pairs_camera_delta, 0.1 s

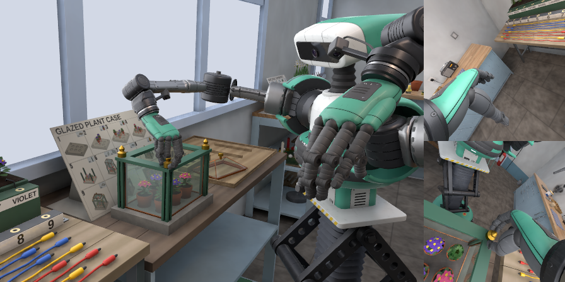R -122 59 1062, -5 96 27, 82 19 -54, 23, tips 15 28 124, 23 67 125, 6 65 125, -10 41 66, -21 39 60. L 166 50 524, -4 97 26, 82 -12 57, 96, tips 15 12 123, 21 -106 124, 4 -106 125, -13 -107 122, -28 -104 102. Base. Camera 550, 5 -96 -26

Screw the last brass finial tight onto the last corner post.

R: position x=+0 y=-1 z=+1 rotation rx=-1.3 ry=+26.3 rz=+7.4 grip=-21 thumb thumb_x=+1 thumb_y=+18 thumb_z=-5 index index_x=-1 index_y=-8 index_z=-2 middle middle_x=-1 middle_y=-7 middle_z=-3 ring ring_x=+0 ring_y=+0 ring_z=-3 little little_x=+1 little_y=+0 little_z=-3 | L: position x=+0 y=+0 z=+0 | base forward=+0 left=+0 turn_left=+0.0
